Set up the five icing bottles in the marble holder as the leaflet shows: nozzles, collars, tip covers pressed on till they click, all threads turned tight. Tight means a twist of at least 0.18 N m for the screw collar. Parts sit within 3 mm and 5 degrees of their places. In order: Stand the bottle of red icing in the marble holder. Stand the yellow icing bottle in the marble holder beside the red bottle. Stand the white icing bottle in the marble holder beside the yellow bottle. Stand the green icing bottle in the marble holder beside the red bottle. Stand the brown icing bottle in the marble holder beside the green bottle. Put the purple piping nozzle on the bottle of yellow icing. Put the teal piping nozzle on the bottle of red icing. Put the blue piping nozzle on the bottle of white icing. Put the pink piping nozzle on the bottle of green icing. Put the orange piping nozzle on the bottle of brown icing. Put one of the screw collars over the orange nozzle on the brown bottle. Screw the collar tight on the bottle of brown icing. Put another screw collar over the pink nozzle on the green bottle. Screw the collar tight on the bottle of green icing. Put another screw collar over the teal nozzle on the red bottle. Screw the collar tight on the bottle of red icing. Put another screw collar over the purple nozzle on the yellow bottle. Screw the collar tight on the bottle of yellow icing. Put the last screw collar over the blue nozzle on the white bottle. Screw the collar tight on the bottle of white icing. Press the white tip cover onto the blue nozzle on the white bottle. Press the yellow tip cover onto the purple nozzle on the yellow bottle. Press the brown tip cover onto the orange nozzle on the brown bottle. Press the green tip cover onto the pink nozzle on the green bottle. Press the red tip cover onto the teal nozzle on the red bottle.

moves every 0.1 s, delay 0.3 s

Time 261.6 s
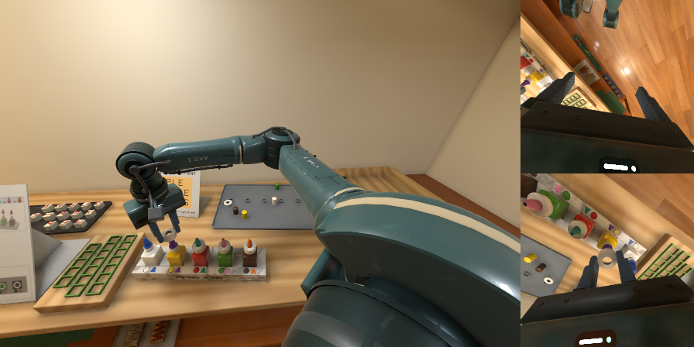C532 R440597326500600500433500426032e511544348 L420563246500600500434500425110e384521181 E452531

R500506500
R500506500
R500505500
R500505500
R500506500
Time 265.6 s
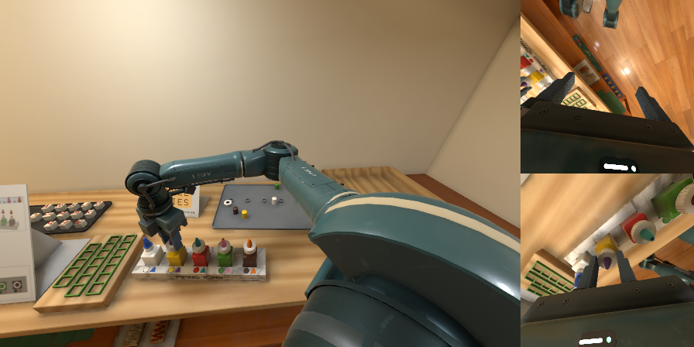C532 R440606327500600501591500458032e511552348 L420563246500600500434500425110e384521182 E452531

hold
R500502500
R500500500
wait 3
R500500500500500500510
hold
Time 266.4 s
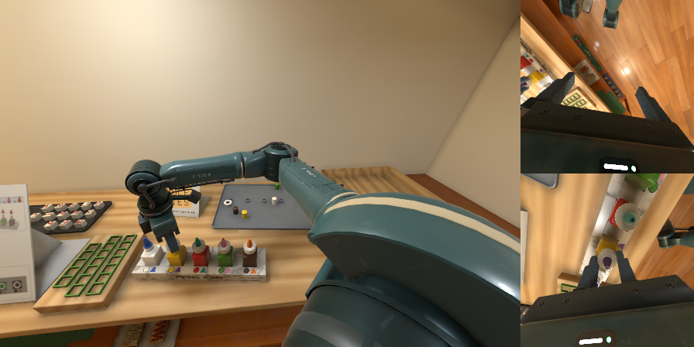C532 R440606327500600501560500420032e511553348 L420563246500600500434500425110e384521181 E452531

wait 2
R500500500500499500500
R500501500500482500500
R500502500500460500500
R500502500500447500500
R500501500500444500500
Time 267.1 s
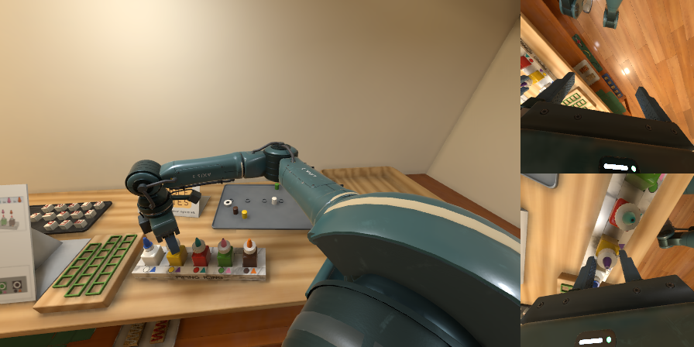C532 R440606327500600501560500420042e511553348 L420563246500600500434500425110e384521181 E452531

R500500500500444500500
R500500500500444500500
R500500500500444500500
R500500500500444500500
R500500500500444500500e499496500
